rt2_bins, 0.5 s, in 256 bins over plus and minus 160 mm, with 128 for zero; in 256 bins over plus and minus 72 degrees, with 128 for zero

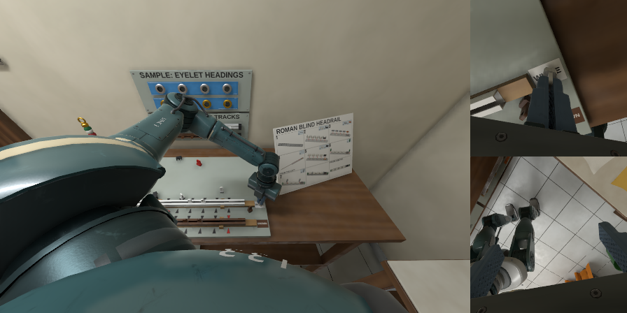R 267 -329 491, 0 0 -100, 0 -100 0, 110. L 421 193 55, -1 0 -100, 7 -100 -1, 3. Base. Head 40 43. Camera 93 53 614, 56 47 -68, 64 -77 0

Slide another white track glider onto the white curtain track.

0 128 128 128 128 128 128 0 126 130 154 129 127 176 255 128 128 128 128 128
